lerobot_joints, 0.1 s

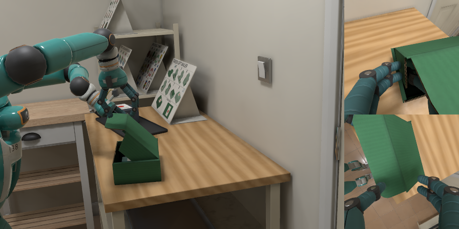R joints 113 52 -79 89 -73 83 -103, 509 -72 228, 14 15 -98, 96 -26 10, 60, tips 0 -39 146, 12 38 146, -12 38 147. L joints 81 62 -69 126 -139 70 -17, 519 104 124, 71 -21 -68, -30 -95 -2, 0, tips 0 11 146, 12 -8 146, -12 -5 146. Torso joints 478. Base. Camera 586 -1361 539, 6 97 -25, 99 -8 -6
{"right_j1.pos": 112.6, "right_j2.pos": 52.1, "right_j3.pos": -79.0, "right_j4.pos": 89.4, "right_j5.pos": -73.2, "right_j6.pos": 82.6, "right_j7.pos": -103.4, "right_grip.pos": 47, "right_thumb_x.pos": 0.0, "right_thumb_y.pos": -39.0, "right_thumb_z.pos": 145.7, "right_index_x.pos": 11.5, "right_index_y.pos": 37.7, "right_index_z.pos": 146.3, "right_middle_x.pos": -11.5, "right_middle_y.pos": 37.6, "right_middle_z.pos": 146.6, "left_j1.pos": 81.2, "left_j2.pos": 61.7, "left_j3.pos": -69.3, "left_j4.pos": 126.4, "left_j5.pos": -138.7, "left_j6.pos": 70.0, "left_j7.pos": -16.7, "left_grip.pos": 0, "left_thumb_x.pos": 0.0, "left_thumb_y.pos": 10.7, "left_thumb_z.pos": 145.6, "left_index_x.pos": 11.5, "left_index_y.pos": -7.7, "left_index_z.pos": 145.6, "left_middle_x.pos": -11.5, "left_middle_y.pos": -5.1, "left_middle_z.pos": 145.6, "t1.pos": 477.9, "forward.pos": 0.0, "left.pos": 0.0, "turn_left.pos": 0.0}

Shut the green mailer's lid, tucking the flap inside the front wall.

{"right_j1.pos": 114.8, "right_j2.pos": 40.3, "right_j3.pos": -80.8, "right_j4.pos": 75.3, "right_j5.pos": -70.9, "right_j6.pos": 88.4, "right_j7.pos": -114.9, "right_grip.pos": 48, "right_thumb_x.pos": 0.0, "right_thumb_y.pos": -38.6, "right_thumb_z.pos": 145.5, "right_index_x.pos": 11.5, "right_index_y.pos": 37.7, "right_index_z.pos": 146.2, "right_middle_x.pos": -11.5, "right_middle_y.pos": 36.9, "right_middle_z.pos": 146.8, "left_j1.pos": 80.9, "left_j2.pos": 61.5, "left_j3.pos": -69.5, "left_j4.pos": 126.0, "left_j5.pos": -138.6, "left_j6.pos": 69.6, "left_j7.pos": -17.0, "left_grip.pos": 0, "left_thumb_x.pos": 0.0, "left_thumb_y.pos": 5.9, "left_thumb_z.pos": 144.1, "left_index_x.pos": 11.5, "left_index_y.pos": 1.0, "left_index_z.pos": 142.0, "left_middle_x.pos": -11.5, "left_middle_y.pos": -2.8, "left_middle_z.pos": 145.1, "t1.pos": 478.9, "forward.pos": 0.0, "left.pos": 0.1, "turn_left.pos": 0.0}
